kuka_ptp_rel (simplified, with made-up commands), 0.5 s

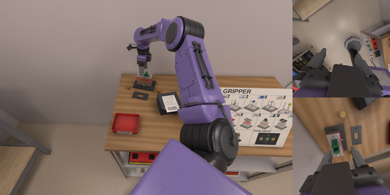R joints 129 39 -4 61 -1 -74 152, 541 -564 150, 0 1 -100, -42 91 1, 62. L joints 170 -8 -42 82 53 -118 1, 403 426 509, 0 0 -100, 0 -100 0, 94. Torso joints 807. Base. Head -50 49. Camera 100 -60 669, 41 -50 -76, -77 -64 0

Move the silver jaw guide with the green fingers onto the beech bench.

R: PTP_REL {A1 -2.91, A2 0.29, A3 0.94, A4 -3.16, A5 1.19, A6 -0.71, A7 -1.01}
L: PTP_REL {A1 -0.02, A2 -0.05, A3 0.05, A4 -0.02, A5 0.04, A6 -0.02, A7 0.08}
